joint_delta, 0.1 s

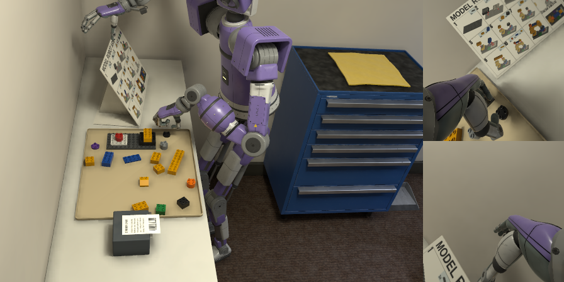R joints 1 113 18 132 47 -46 79, 476 -275 1206, 39 0 -92, 92 0 39, 96, tips 15 -12 123, 21 106 124, 4 106 125, -13 107 122. L joints 19 27 -46 135 9 -82 23, 298 15 903, 0 0 -100, -83 56 0, 20, tips 16 -22 106, 17 -70 107, 6 -44 73, -10 -40 65. Torso joints 508. Base. Camera 905 1318 1990, -42 -66 -62, -88 46 11

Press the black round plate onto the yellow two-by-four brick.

Rt500500500r500500500 L499500499496498503500503t500502500i499497501m500500502r500500501 B500500500
